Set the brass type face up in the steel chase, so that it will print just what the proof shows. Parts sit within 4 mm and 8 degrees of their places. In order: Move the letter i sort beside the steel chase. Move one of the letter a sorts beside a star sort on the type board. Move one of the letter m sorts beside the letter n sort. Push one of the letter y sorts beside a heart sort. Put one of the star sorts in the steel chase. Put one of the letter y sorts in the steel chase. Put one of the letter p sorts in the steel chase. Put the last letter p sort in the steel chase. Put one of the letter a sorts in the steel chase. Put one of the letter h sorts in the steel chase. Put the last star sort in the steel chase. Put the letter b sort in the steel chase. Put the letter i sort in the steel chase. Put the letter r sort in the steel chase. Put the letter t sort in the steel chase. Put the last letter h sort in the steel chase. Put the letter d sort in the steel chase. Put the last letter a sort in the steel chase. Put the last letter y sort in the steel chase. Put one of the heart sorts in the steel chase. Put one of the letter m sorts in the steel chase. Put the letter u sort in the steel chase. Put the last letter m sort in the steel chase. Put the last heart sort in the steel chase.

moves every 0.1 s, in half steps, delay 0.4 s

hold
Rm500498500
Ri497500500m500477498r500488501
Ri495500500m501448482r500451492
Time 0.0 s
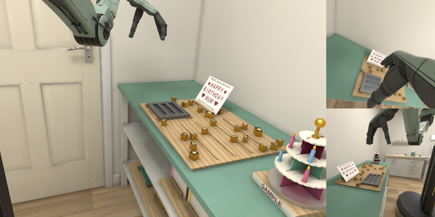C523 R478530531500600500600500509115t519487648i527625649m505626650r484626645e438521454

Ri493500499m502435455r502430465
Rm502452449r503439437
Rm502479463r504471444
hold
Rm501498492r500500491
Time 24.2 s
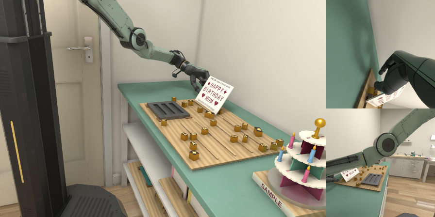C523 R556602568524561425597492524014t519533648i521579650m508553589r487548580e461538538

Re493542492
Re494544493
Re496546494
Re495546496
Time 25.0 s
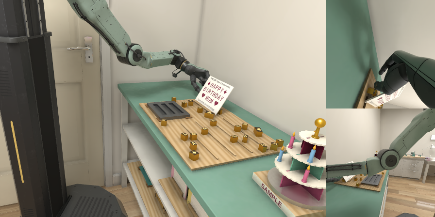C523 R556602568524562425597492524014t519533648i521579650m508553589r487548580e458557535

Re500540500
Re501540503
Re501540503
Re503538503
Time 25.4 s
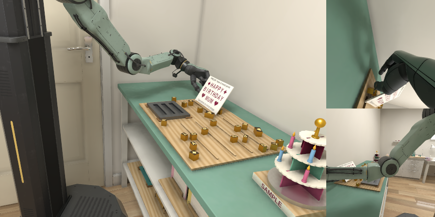C523 R556602568524562425597492524014t519533648i521579650m508553589r487548580e458566534

Re503534503
Re503530503
Re503526503
R500500500e503524503
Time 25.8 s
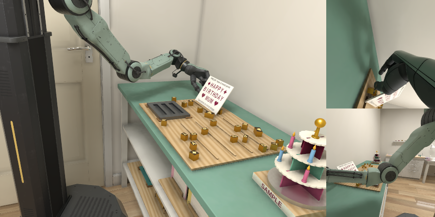C523 R556602568524562425597492524014t519533648i521579650m508553589r487548580e458575535

Re503520503
Re503516503
hold
R500502500e502510501
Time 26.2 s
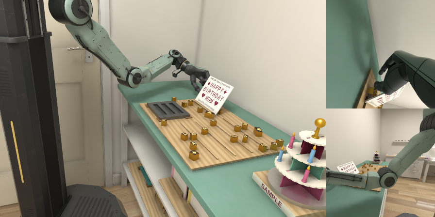C523 R556602568524561425597492524014t519533648i521579650m508553589r487548580e459582536

Re502510501
hold
hold
hold
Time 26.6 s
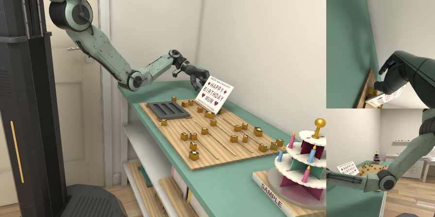C523 R556601568524561425597492524014t519533648i521579650m508553589r487548580e460584536

hold
R500492500
R500480500
R497464501498500499500
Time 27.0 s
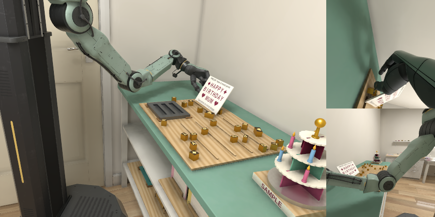C523 R556602568524561425597492524014t519533648i521579650m508553589r487548580e460585536

R494462504497504497500
R485488515491512491500
R474522523484518486500
R474536519482516486500
R484534502487512490500
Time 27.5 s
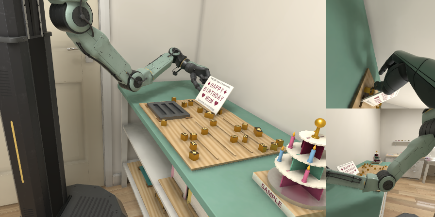C523 R555596568524560424597491524014t519533648i521579650m508553589r487548580e460583538

R493528486494508495500
R501518483
R501510487500502500500
hold
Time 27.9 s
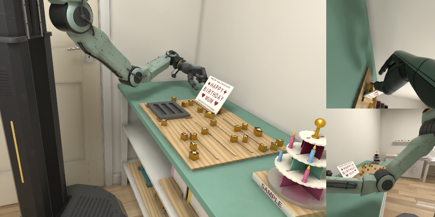C523 R550600571520550416598484514014t519533648i521579650m508553589r487548580e459580543

hold
hold
R501504492
R505508485
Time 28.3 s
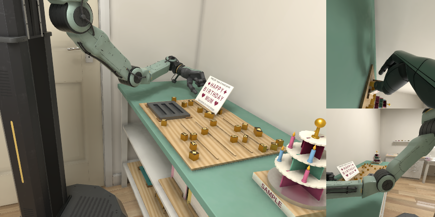C523 R550603568518548414598483511014t519533648i521579650m508553589r487548580e459581542

R505512478
R505512478
R504510482
R501506487
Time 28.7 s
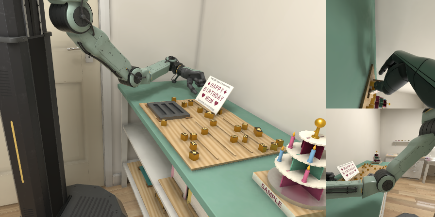C523 R550604567518548414598483511014t519533648i521579650m508553589r487548580e459582541

R502504490
R502506490
R502506490
R500506489
